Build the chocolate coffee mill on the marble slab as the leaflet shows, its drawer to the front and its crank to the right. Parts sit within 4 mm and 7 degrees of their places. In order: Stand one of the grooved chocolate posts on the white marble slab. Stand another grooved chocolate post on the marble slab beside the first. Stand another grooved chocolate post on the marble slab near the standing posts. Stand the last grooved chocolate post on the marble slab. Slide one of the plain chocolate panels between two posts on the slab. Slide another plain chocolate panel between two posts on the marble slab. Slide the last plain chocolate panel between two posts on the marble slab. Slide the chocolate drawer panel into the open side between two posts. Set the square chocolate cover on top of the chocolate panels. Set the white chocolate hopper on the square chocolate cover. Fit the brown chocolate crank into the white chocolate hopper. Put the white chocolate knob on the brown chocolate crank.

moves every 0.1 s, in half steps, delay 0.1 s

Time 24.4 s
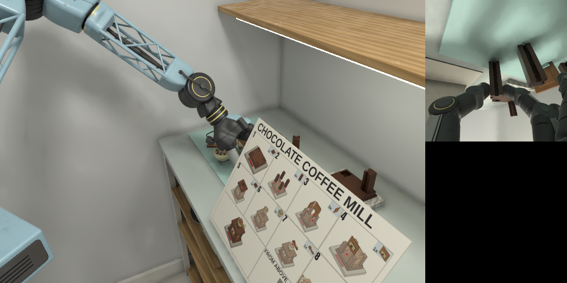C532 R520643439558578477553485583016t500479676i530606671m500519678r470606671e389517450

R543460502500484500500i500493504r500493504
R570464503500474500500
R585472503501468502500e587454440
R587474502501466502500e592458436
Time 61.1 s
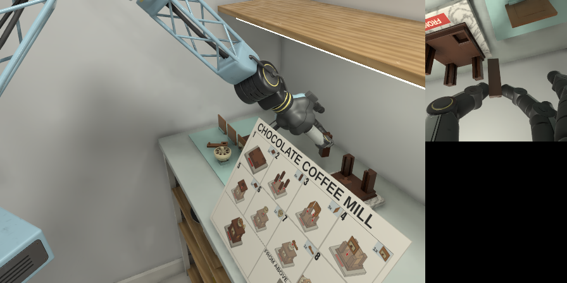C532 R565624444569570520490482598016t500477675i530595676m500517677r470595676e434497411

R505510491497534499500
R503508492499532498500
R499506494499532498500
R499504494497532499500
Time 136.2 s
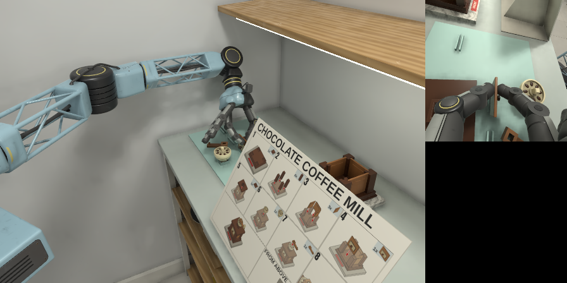C532 R512646482513571431410479462001t500486676i530623659m500510678r470623659e407587466

Rt500511495i500492506m500483492r500492506
Ri500492506m500484493r500492506
Ri500492506r500492506
Ri500492505r500492505
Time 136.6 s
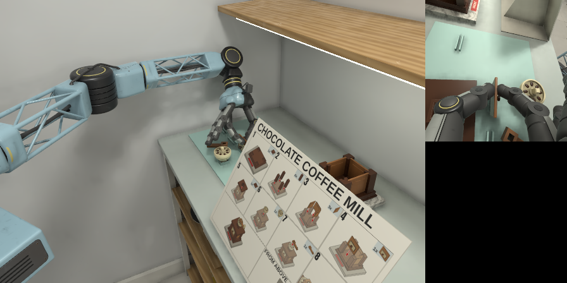C532 R512646482513571431410479462000t500487675i530613666m500509677r470613667e407587466

R499496498i500492505r500492505
R501476497501500497500i500492505r500494504
R503454492502500495500i500492504r500493504
R516448467503498492500i500495503r500496502
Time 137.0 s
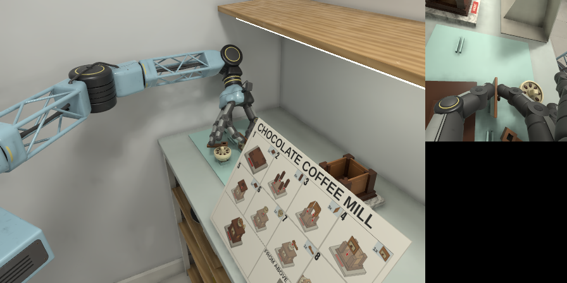C532 R512643482514571431410481462000t500487675i530603673m500509677r470604672e406586466

R532458439503496492500
R546470417501494493500i500497501r500498501
R552480408499494494500i500499500r500497501
R557484404498494492500i500499500
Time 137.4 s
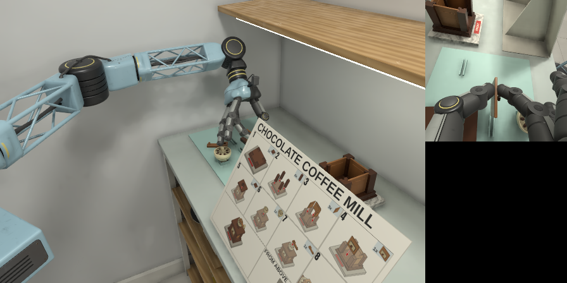C532 R520635468519572433410486459000t500487675i530598675m500509677r470600674e400581468

R562480406498496490500i500497501r500498501
R567476410496500491500r500497501
R573472418494504492500
R580464430491510491500
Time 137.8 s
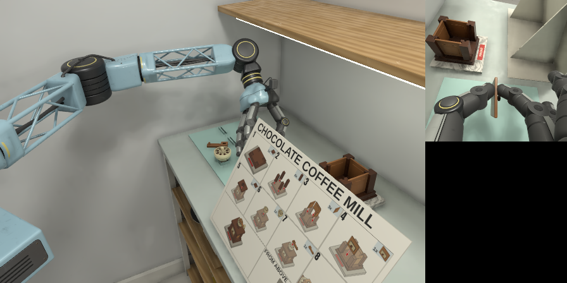C532 R533630449524570432410490458000t500487675i530595676m500509677r470596676e403581467

R585458441489514490500
R586462443488512492500
R580470444491508495500
R570476442494502496500
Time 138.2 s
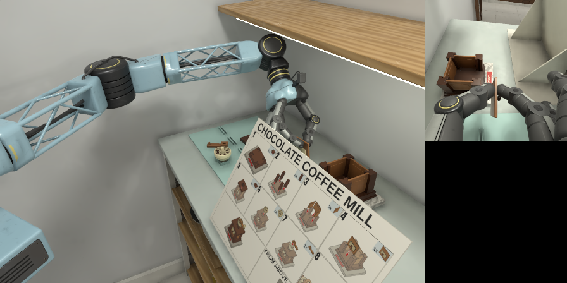C532 R551623437521563426406492467000t500487675i530595676m500509677r470595676e421581461

R560484444497498497500
R547492450497494499500
R536494457499492498500
R521496473
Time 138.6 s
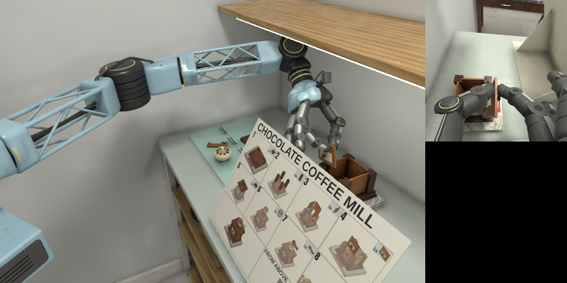C532 R563620425523561424406492466000t500487675i530595676m500509677r470595676e433581455

hold
hold
hold
hold
